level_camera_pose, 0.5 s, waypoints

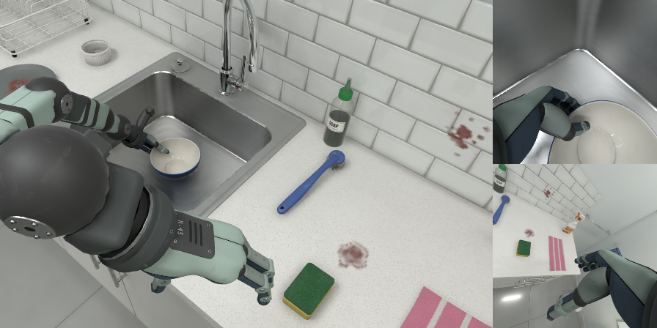R -20 384 192, 0 100 0, 99 0 11, 81, tips 13 -10 103, 18 89 104, 3 90 105, -11 90 102. L -215 929 890, 76 65 -1, 45 -54 -71, 22, tips 13 -22 104, 18 -57 105, 3 -56 105, -10 -55 101. Camera 1708, 3 74 67, 100 -4 0
R495596298500600500599500511081t500500500i500500500m500500500r500500500 L446732472576565499545446429022t500500500i500500500m500500500r500500500

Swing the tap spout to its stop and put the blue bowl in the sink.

L445727474576565498545445430041t500510501i500490501m500489501r500488501
